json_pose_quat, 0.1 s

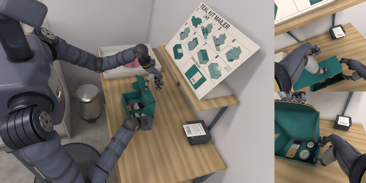R 500 -41 92, -2 55 -83, 100 -6 -7, 51, tips 16 14 124, 24 80 126, 6 79 126, -10 40 66, -21 39 59. L 575 49 241, -19 -35 -92, -97 -5 23, 60, tips 15 -9 124, 21 -84 125, 4 -84 126, -13 -85 122, -27 -87 109. Base. Camera 258 -550 920, 24 64 -73, 96 -27 9
{"right": {"position": [0.500, -0.041, 0.092], "rotation": [0.219, -0.703, -0.650, -0.187], "gripper": 0.051, "thumb": [0.016, 0.014, 0.124], "index": [0.024, 0.080, 0.126], "middle": [0.006, 0.079, 0.126], "ring": [-0.010, 0.040, 0.066], "little": [-0.021, 0.039, 0.059]}, "left": {"position": [0.575, 0.049, 0.241], "rotation": [0.200, 0.724, -0.658, 0.048], "gripper": 0.060, "thumb": [0.015, -0.009, 0.124], "index": [0.021, -0.084, 0.125], "middle": [0.004, -0.084, 0.126], "ring": [-0.013, -0.085, 0.122], "little": [-0.027, -0.087, 0.109]}, "base": [0.000, 0.000, 0.000]}

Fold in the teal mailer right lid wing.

{"right": {"position": [0.499, -0.041, 0.081], "rotation": [0.218, -0.705, -0.649, -0.183], "gripper": 0.050, "thumb": [0.015, 0.014, 0.124], "index": [0.024, 0.080, 0.125]}, "left": {"position": [0.557, 0.049, 0.224], "rotation": [0.216, 0.726, -0.653, 0.032], "index": [0.021, -0.084, 0.126], "little": [-0.027, -0.086, 0.110]}}
